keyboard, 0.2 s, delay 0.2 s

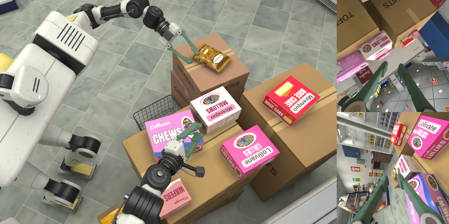R 74 809 410, 53 33 78, 14 88 -46, 26. L 79 850 788, 68 29 -67, 63 -70 34, 32. Camera 1582, -2 86 52, 100 3 0

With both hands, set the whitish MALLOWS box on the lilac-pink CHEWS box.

R> d21 f21 w14 i4 j6 L> d8 f11 s14 k1 e3 l4
